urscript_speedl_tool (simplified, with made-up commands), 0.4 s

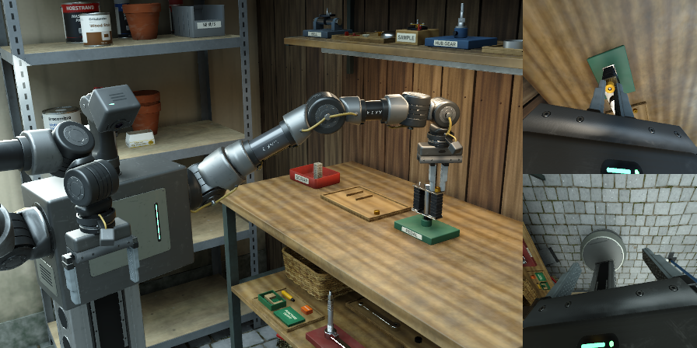R -317 524 973, 0 100 0, -76 0 -65, 110. L 466 527 1485, 0 100 0, -100 0 6, 16. Base. Camera 679, -1 30 95, 100 4 0

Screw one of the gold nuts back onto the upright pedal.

right: speedl(in_tool([0.000, 0.000, 0.000, 0.00, 0.00, 0.00]), a=5)
right: rq_move(0)
left: speedl(in_tool([-0.001, 0.000, 0.000, 0.00, 0.00, -1.04]), a=5)
left: rq_move(182)
set_base([0.000, 0.000, 0.000])
